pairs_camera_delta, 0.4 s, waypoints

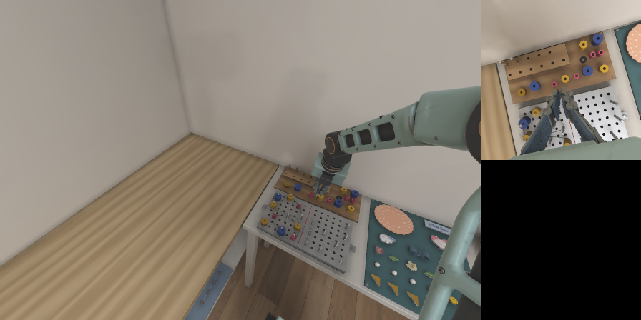R 301 112 710, 13 56 82, 86 34 -37, 6. Base. Camera 646, 0 -75 -66

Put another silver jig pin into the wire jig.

position x=+2 y=+60 z=-40 rotation rx=-0.8 ry=+0.0 rz=+0.1 grip=-6 | base forward=+0 left=+0 turn_left=+0.0
